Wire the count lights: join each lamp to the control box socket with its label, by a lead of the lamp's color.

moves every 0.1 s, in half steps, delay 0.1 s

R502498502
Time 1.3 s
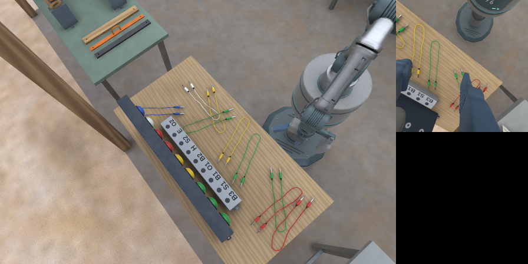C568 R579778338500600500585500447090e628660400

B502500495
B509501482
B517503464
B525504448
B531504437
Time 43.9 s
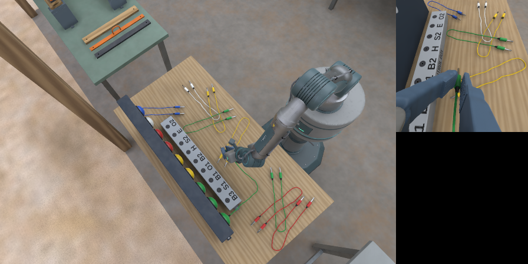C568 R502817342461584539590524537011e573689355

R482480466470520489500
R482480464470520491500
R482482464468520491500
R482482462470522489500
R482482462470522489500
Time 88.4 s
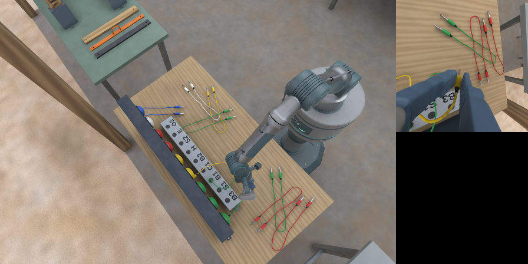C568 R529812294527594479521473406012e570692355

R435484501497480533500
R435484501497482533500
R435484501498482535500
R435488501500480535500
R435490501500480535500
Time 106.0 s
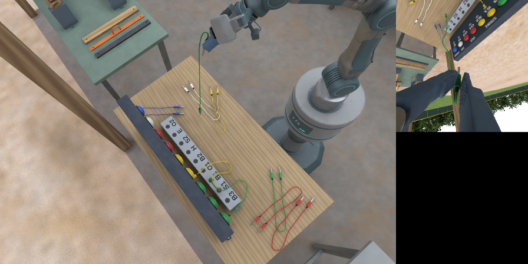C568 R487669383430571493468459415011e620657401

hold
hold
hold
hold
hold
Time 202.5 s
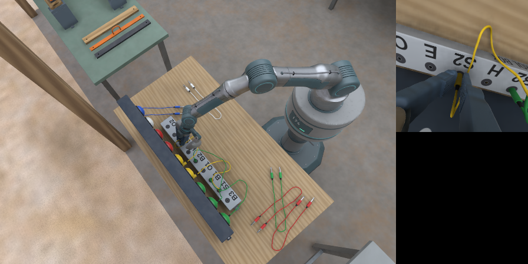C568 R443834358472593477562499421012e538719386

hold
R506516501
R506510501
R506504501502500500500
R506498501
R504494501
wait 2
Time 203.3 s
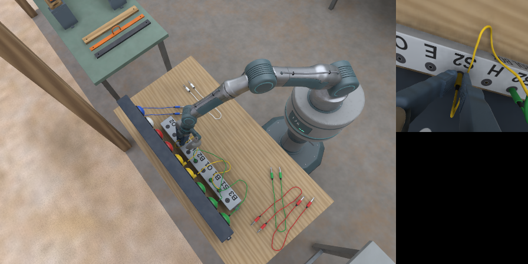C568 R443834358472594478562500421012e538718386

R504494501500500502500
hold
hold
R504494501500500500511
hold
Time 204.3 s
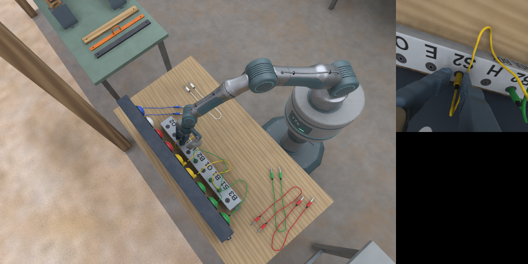C568 R444833358472593477562500421023e539717386

R520450509502498500500
R525432518506496499500
R525424530516490497500
R527428540526484496500
R520444549530480495500
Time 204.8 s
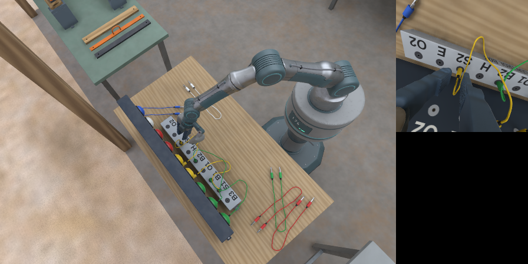C568 R449818364474595485567506426023e545704388

R516462558532478497500
R511478565534476496500
R509486565534476494500
R507490566534478494500
R505494568534478496500
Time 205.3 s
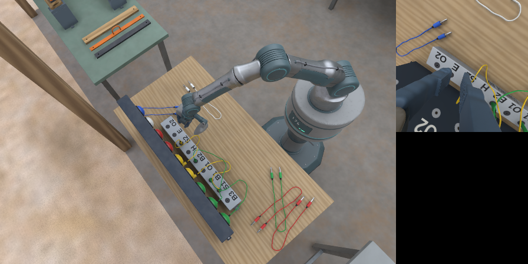C568 R451812380478597507581522445023e547701389

R505496568534478496500
R503498568534478496500
R503500566534478496500
R503502566534478496500
R503502566534478496500
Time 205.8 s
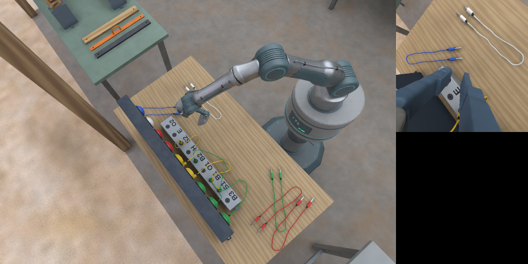C568 R451812397477592531590532471023e546702390

R503502566534478496500
R501502567534478496500
R501502565534478496500
R501504565534478496500
R501504565532478497500
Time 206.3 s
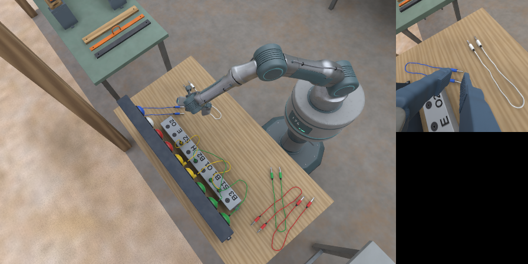C568 R451814414472581551595533500023e545704391

R501504565532476497500
R501504565534476496500
R501506565534478496500
R501506565534478496500
R498506563532478499500
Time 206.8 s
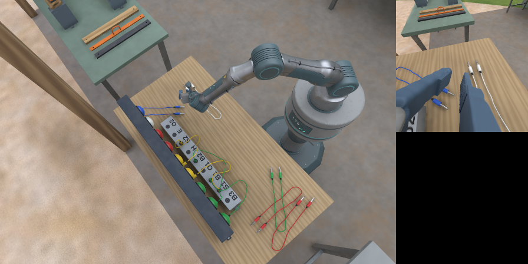C568 R450816431462565566593525528023e543707395

R500508561532478497500
R500510561534478496500
R500512561534478496500
R500518559534478498500
R499526555532478499500
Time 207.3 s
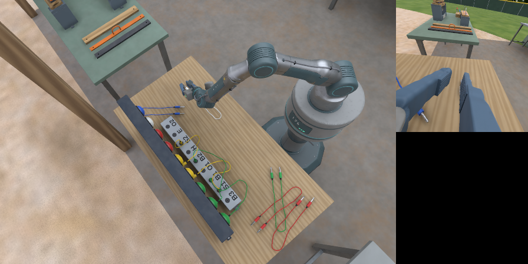C568 R449820447450546573585510551023e539714401

R499544543528480497500
R501556530522484498500
R501556516
R503546506504496499500
R502528500
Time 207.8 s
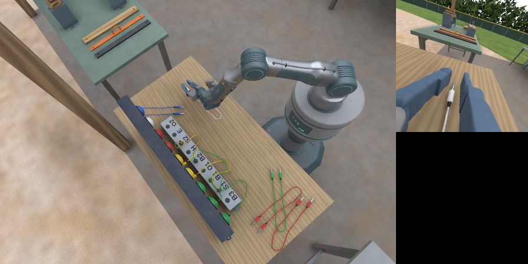C568 R448833454442536573579500562023e533727405

R504516499
R504508499
hold
R502498500
hold
R502498500
hold
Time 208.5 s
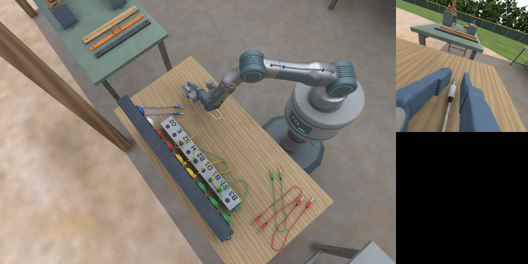C568 R448836454442536573579500562023e533730406

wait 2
R503502493502498502500
R504510489
R505522491
R504526497
R502526500
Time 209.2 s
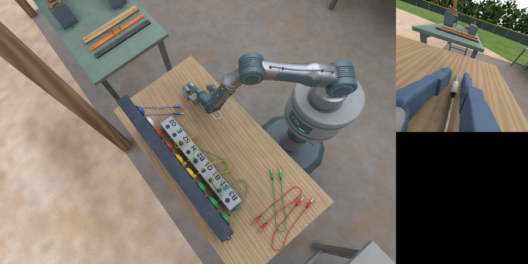C568 R449841453441535573578500563023e532734405

R502518500
R504512499500498500500
R502506500
hold
hold
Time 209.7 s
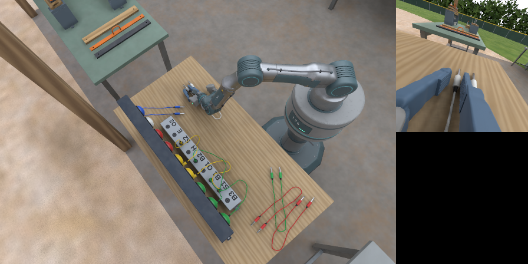C568 R449844453441535573578500563023e531737405

R502498500500500500477
hold
hold
hold
hold
hold
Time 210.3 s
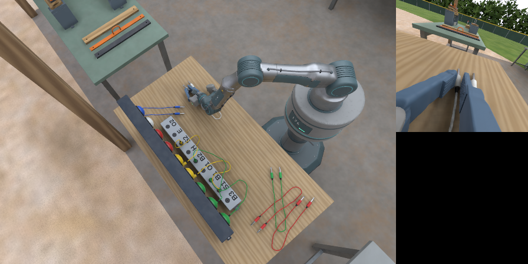C568 R449844453441535573578500563012e531737405

hold
hold
R502474500
R502446500
R505414495494498491500
R510404488491494479500
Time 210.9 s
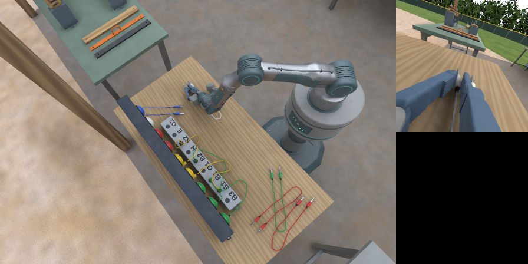C568 R449838453441536572577499563011e533728405

R517410479487490472500
R522428472487486468500
R524442464485480468500
R525446457483478470500
R531448452481476473500
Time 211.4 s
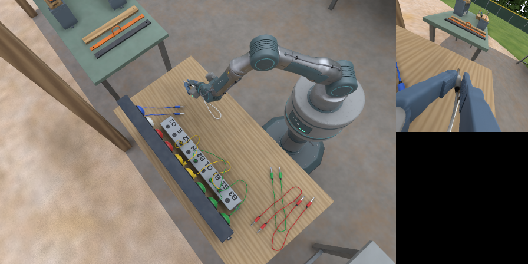C568 R453819446444558560567489573011e546702405

R532450450482472477500
R532454448483468481500
R530456446481468483500
R525460441482466487500
R520462438482466491500
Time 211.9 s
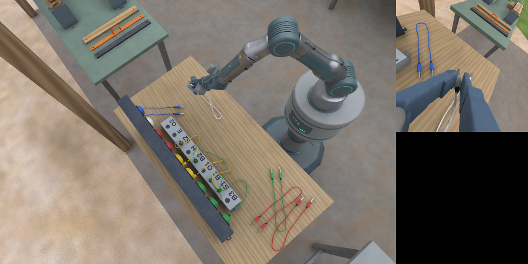C568 R460807432444575535544491590011e560685407

R509470434483464495500
R499478431484462499500
R483490432484462503500
R471500434485462505500
R460510440485462509500
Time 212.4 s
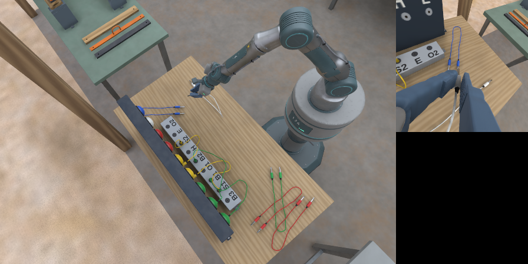C568 R459802415440580505512503599011e563682408

R453514447486464512500
R447516452487466518500
R448518454489466520500
R448516454490468524500
R448514456490470526500
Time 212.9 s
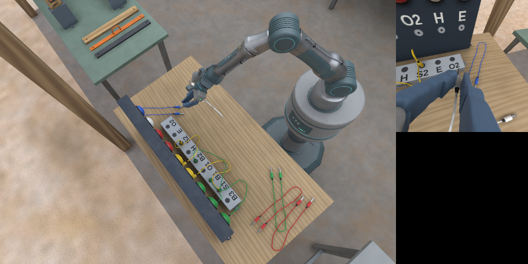C568 R447806402433571477480513597011e553692411

R448512458493472530500
R450512457495472531500
R450510457495476533500
R450508457495478533500
R448506456497482533500
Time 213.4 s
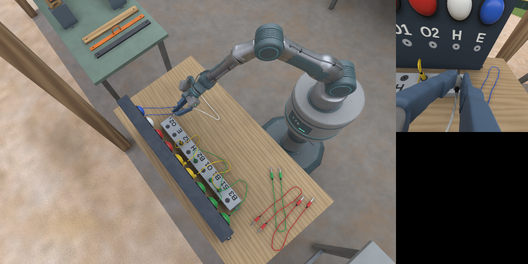C568 R433809391426551456454509588011e543707412

R448504454499486529500
R455504459499490520500
R464502467500494512500
R476500478
R486498486501500504500
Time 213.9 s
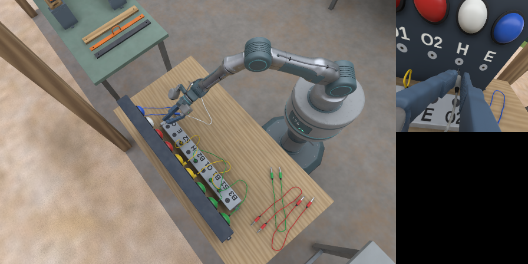C568 R421811381423536448444501583011e537719410

R495498493
R499498496
hold
hold
hold
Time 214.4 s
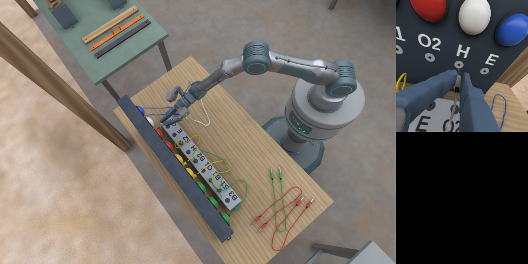C568 R419811379422535448444500583011e536720409

R495496493502504498500
R488496486503506495500
R487496484
R490498489
R493498493500502500500
R493496493
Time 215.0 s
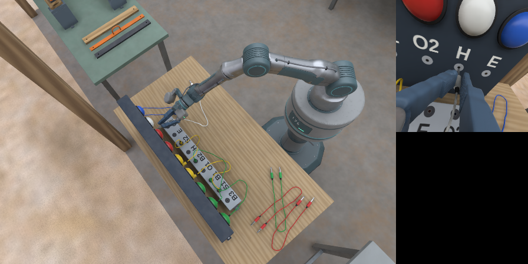C568 R416811377422538451447500585011e536721406

R494496491
R494496491
R495496495
hold
hold
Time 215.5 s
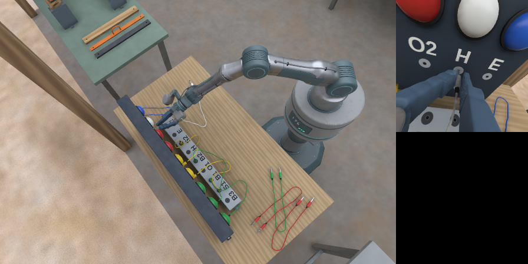C568 R414811375421538451447500585011e535722405

R497496496
R492496491
R488496488498502502500
R486496486
R483496485
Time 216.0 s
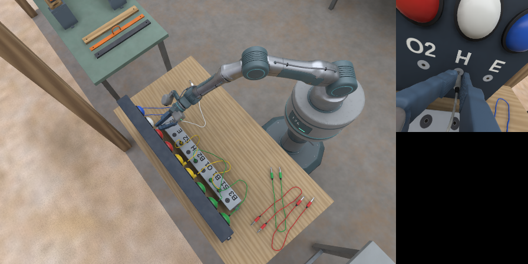C568 R412811373421537451447500585011e534724404

R483496485
R483496485
R488496488
R490494489
R488494490
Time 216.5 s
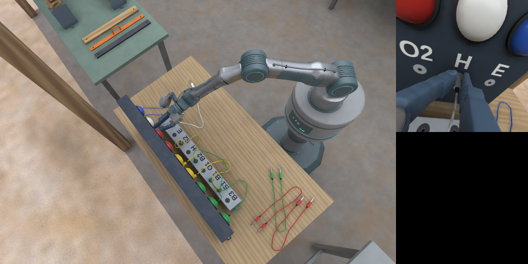C568 R409811372421538451447500585011e534726403

R486494486
R483494485499502504500
hold
hold
R492496491498500502500
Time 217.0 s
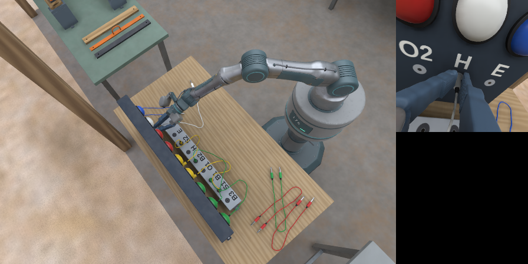C568 R409811372421538451447500585011e534727403

R499496496500500502500
R504496499
R506496501
R506496501500500500500
hold
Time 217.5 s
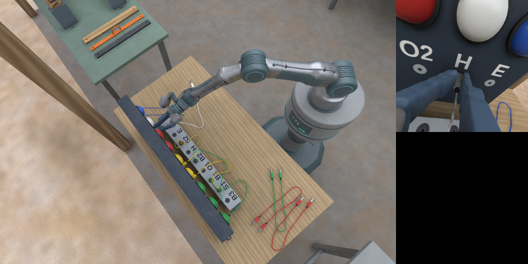C568 R409811372421538451447500585011e534726403

hold
R506496501500500500512
hold
hold
hold
R504494499
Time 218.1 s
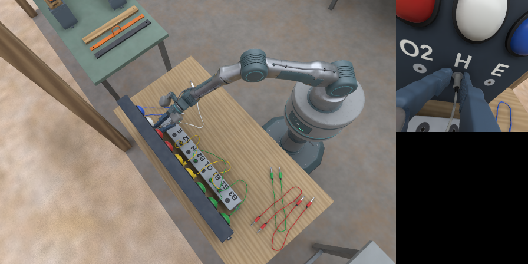C568 R410811372421538451447500585023e534725404

R511492506
R521486515
R539474526499504496500
R550462534500506490500
R559458539501512480500
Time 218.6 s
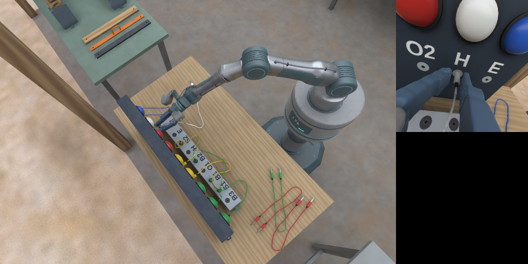C568 R415808376421539452449501586023e538716406

R560462543499520472500
R554472544501524469500
R546482545501528471500
R540492548504530473500
R539496550504530475500
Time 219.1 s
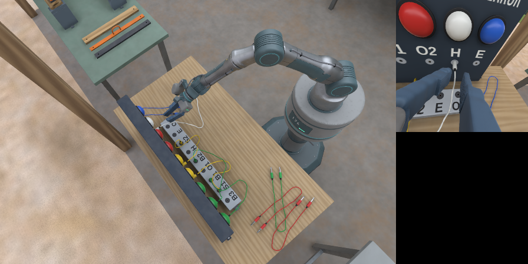C568 R428801387425557467467511594023e548699406

R535500555504532477500
R534504557503534479500
R531508556505536483500
R531510556506536485500
R529512556506536487500
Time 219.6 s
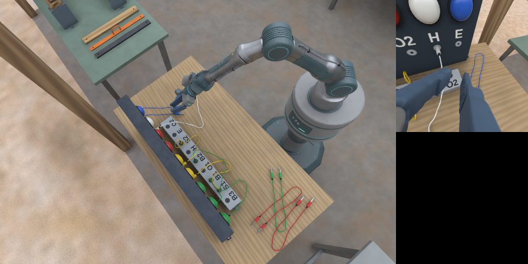C568 R435803402430571491498511599023e552693405

R528512558508536489500
R530514558509536490500
R530514558509538492500
R528514558510538496500
R526516559512538498500
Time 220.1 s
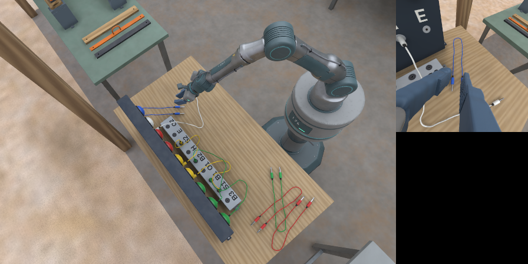C568 R442806417438576517531503595023e552693404

R526516559512538500500
R526514559512538502500
R526514559513536504500
R524516559515536506500
R524516559516536510500
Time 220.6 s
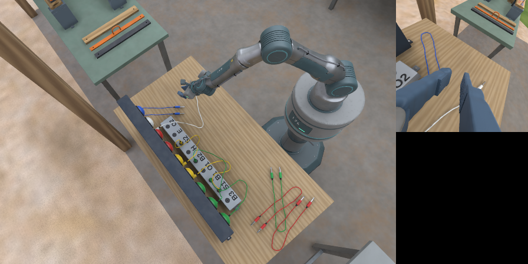C568 R447811432447572544560495580023e549697403

R524516557516534512500
R523514555518532513500
R523516555519532515500
R523520555519530517500
R523522553519528519500
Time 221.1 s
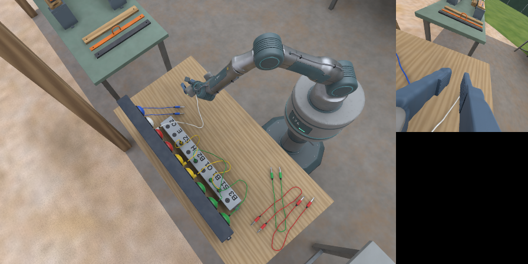C568 R453816447457559568581493558023e542707403

R523526551522526521500
R522534545522524521500
R518550536519520519500
R512560524515514516500
R508558513509506507500
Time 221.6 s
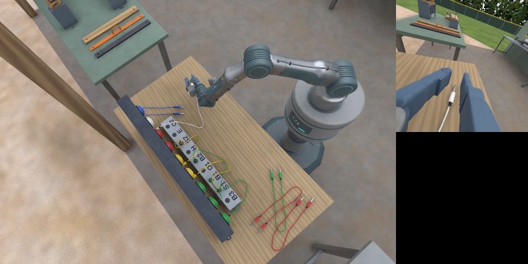C568 R457826459464539585592500539023e534725403

R505546503504502501500
R504528499
R502516498
R502508500
hold
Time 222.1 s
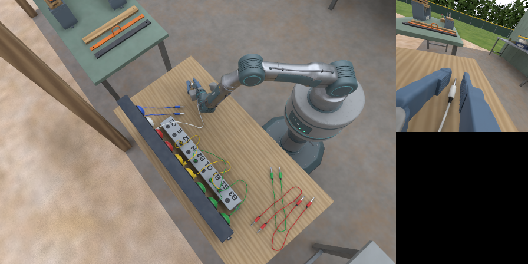C568 R457836459465535587593500537023e532733403

R502500500
hold
hold
hold
R504502497
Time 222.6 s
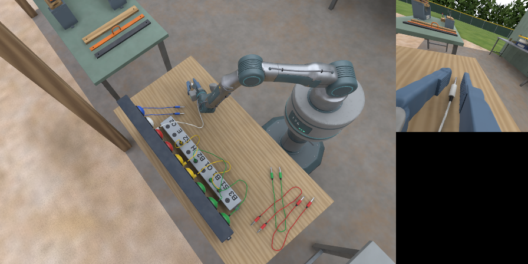C568 R457837459465536587593500537023e532734403

R503510493
R501522494
R502526498
R502524500
R504518499500500500500
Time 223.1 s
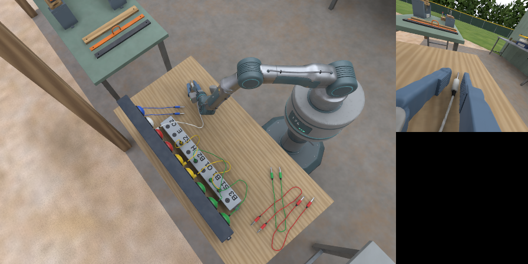C568 R457842459465536587593500537023e531739403

R504512499
R502506500
R502502500
hold
hold
R502500500500500500477
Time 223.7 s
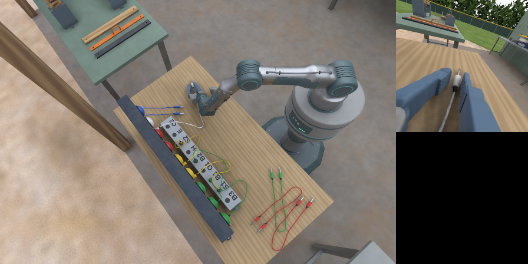C568 R457844459465535587593500537023e530741402

hold
hold
hold
hold
hold
hold
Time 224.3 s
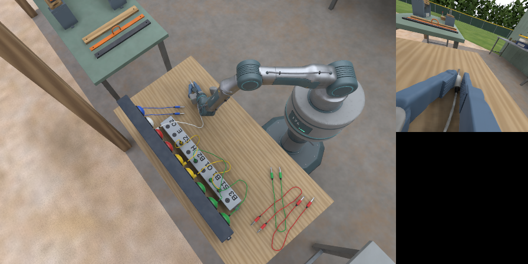C568 R457844459466535587593500537012e530741402

hold
R502476500498500500500
R504448497496502501500
R504420485490506502500
R505410469481512505500
R502422453475518506500
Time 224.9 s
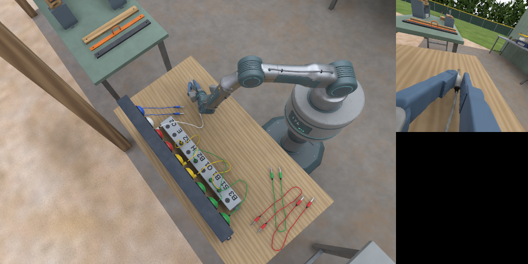C568 R457833457467539586594502535012e533727401

R502444441469520507500
R501464433469520507500
R502470429467520507500
R504476426467522507500
R502476425467522507500
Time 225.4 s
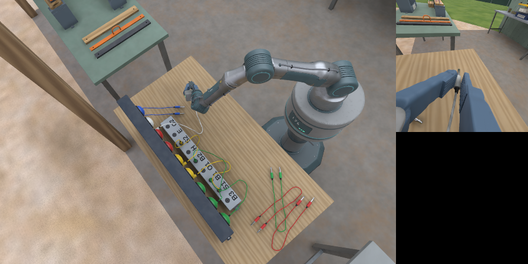C568 R457822441478560577598516515012e539715395

R504478424469520507500
R502478425467520507500
R501480423467520507500
R501482423467520507500
R501484423469520507500
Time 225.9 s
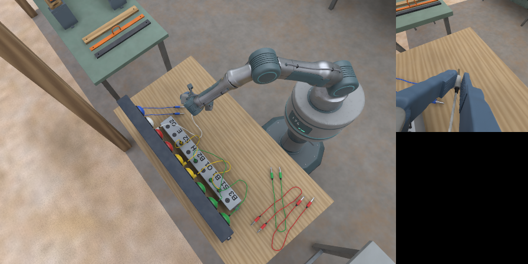C568 R457817421487578561597523491012e542709391

R501482423467520507500
R501482423467520507500
R501484423467520507500
R501484421467520507500
R501484421467520507500
